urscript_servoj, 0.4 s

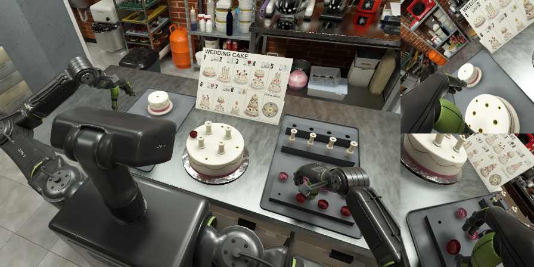R joints 108 95 -109 122 93 -53 -9, 383 -350 98, 1 0 -100, 82 57 1, 44, tips 14 18 124, 24 76 125, 6 76 125, -10 40 66, -21 39 60. L joints 97 77 -69 115 81 -86 37, 442 346 252, -1 0 -100, -100 1 1, 96, tips 15 12 123, 21 -106 124, 4 -106 125, -13 -107 122, -28 -104 102. Torso joints 444. Base. Camera -144 -253 826, 64 31 -70, 38 -92 -7
servoj([1.8775, 1.6596, -1.8960, 2.1280, 1.6313, -0.9175, -0.1645]) # right
rq_move(139) # right
set_thumb([0.014, 0.018, 0.124]) # right
set_index([0.024, 0.076, 0.125]) # right
set_middle([0.006, 0.076, 0.125]) # right
set_ring([-0.010, 0.040, 0.066]) # right
set_little([-0.021, 0.039, 0.060]) # right
servoj([1.6984, 1.3415, -1.1999, 2.0105, 1.4171, -1.5014, 0.6474]) # left
rq_move(0) # left
set_thumb([0.015, 0.012, 0.123]) # left
set_index([0.021, -0.106, 0.124]) # left
set_middle([0.004, -0.106, 0.125]) # left
set_ring([-0.013, -0.107, 0.122]) # left
set_little([-0.028, -0.104, 0.102]) # left
set_torso([0.444])
set_base([0.000, 0.000, 0.0000])

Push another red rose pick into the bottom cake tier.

servoj([1.8636, 1.6614, -1.9057, 2.1219, 1.6264, -0.9019, -0.1824]) # right
rq_move(138) # right
set_thumb([0.015, 0.018, 0.124]) # right
set_index([0.024, 0.077, 0.125]) # right
set_middle([0.007, 0.076, 0.125]) # right
set_ring([-0.010, 0.040, 0.065]) # right
set_little([-0.021, 0.039, 0.059]) # right
set_base([0.000, 0.000, -0.0001])
